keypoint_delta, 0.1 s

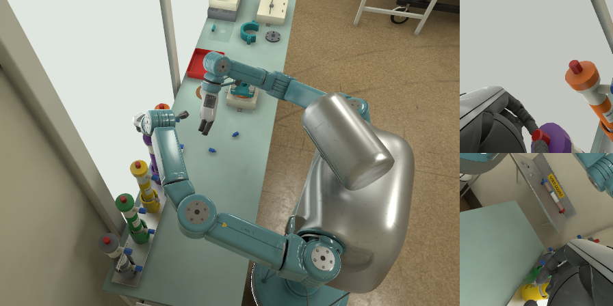R -60 992 762, -23 97 2, -11 0 -99, 15, tips 17 26 106, 17 68 108, 6 44 74. L -237 964 701, -1 100 5, 75 4 -66, 4, tips 19 -33 106, 18 -60 108, 6 -45 63. Base. Camera 1254, 2 83 55, 100 -3 0

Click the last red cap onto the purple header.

R498500501501500499501500499t499500500i500500500m500500499 L499512502498499499505500493t503476483i505524483m500500500 B500500500
